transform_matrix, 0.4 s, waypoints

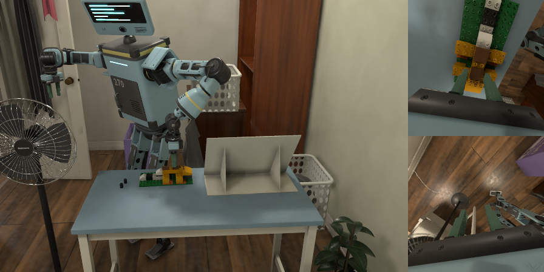R 350 -330 313, 0 0 -100, -97 -25 0, 41. L 154 471 90, 0 -1 -100, -63 -78 0, 36. Base. Camera 1109 1607 828, -66 -65 -38, -70 71 0
right matrix: 0.253 -0.968 0.002 0.350 -0.968 -0.253 0.000 -0.330 0.000 -0.002 -1.000 0.313; gripper: 0.041
left matrix: 0.779 -0.627 0.000 0.154 -0.627 -0.779 -0.006 0.471 0.004 0.005 -1.000 0.090; gripper: 0.036
base: 0.000 0.000 0.000

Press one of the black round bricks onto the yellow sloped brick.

left matrix: 0.812 -0.584 -0.001 0.297 -0.584 -0.812 -0.006 0.399 0.003 0.006 -1.000 0.090; gripper: 0.025
